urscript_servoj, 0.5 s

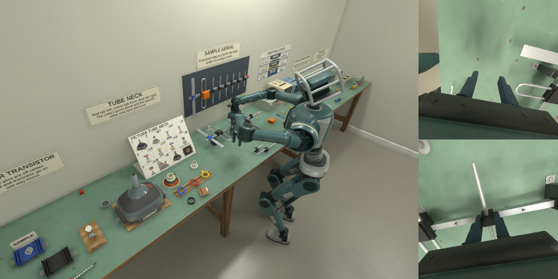R joints 85 24 -93 69 -93 83 -114, 566 -143 94, 0 0 -100, -37 -93 0, 25. L joints 102 33 -111 104 -83 73 -44, 443 118 126, 1 -1 -100, 93 -38 1, 44. Torso joints 350. Base. Camera 63 1354 1113, 35 -72 -60, -90 -44 1
servoj([1.4805, 0.4239, -1.6261, 1.2007, -1.6190, 1.4539, -1.9812]) # right
rq_move(197) # right
servoj([1.7856, 0.5691, -1.9384, 1.8158, -1.4557, 1.2772, -0.7623]) # left
rq_move(152) # left
set_torso([0.350])
set_base([0.000, 0.000, 0.0000])

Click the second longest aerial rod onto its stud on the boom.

servoj([1.4792, 0.4263, -1.6258, 1.2054, -1.6210, 1.4522, -1.9786]) # right
rq_move(162) # right
servoj([1.7847, 0.5691, -1.9387, 1.8155, -1.4563, 1.2767, -0.7623]) # left
set_base([0.000, 0.000, -0.0005])
